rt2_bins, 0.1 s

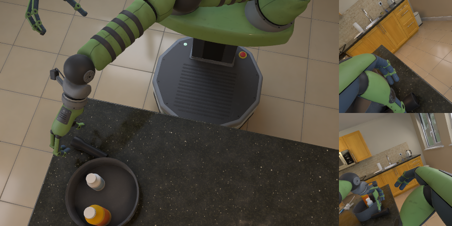R 378 -451 232, 63 61 -49, 77 -58 27, 118, tips 15 -28 141, 23 110 144, 6 110 144. L 674 -360 88, 8 2 -100, -96 28 -7, 73, tips 15 3 144, 23 -85 144, 6 -85 144. Camera 900 -5 1033, -35 -9 -93, -22 98 -1

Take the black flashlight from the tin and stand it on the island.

0 128 128 128 128 128 128 0 128 128 128 128 128 128 128 128 128 128 128 117 127 124 124 98 128 128 128 128 128 128 128 128 128
